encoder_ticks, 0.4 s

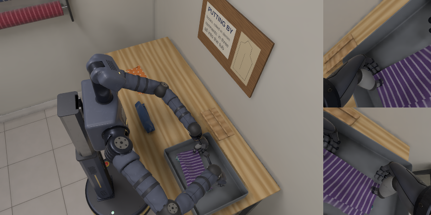R joints 69 65 -88 96 73 -55 33, 518 -332 64, -30 8 -95, 95 8 -30, 26, tips 15 26 124, 21 67 125, 4 67 125, -12 68 122, -28 70 109. L joints 64 -4 -86 68 48 -77 81, 512 -136 30, -33 -12 -94, -94 -6 34, 27, tips 15 -26 125, 21 -68 125, 4 -68 126, -13 -68 121, -28 -70 110. Torso joints 701. Base. Camera 109 -787 1414, 16 59 -79, 97 -25 1
2834,2787,1050,3145,2883,1425,2425,26,15,26,124,21,67,125,4,67,125,-12,68,122,-28,70,109,2781,2006,1065,2826,2599,1171,2974,27,15,-26,125,21,-68,125,4,-68,126,-13,-68,121,-28,-70,110,701,0,0,2048

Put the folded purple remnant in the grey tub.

2835,2787,1050,3145,2883,1425,2425,26,15,26,125,21,67,125,4,67,126,-12,68,122,-28,70,109,2779,2008,1063,2834,2595,1168,2980,27,15,-26,125,21,-68,125,4,-68,126,-13,-68,121,-28,-70,110,701,0,0,2048
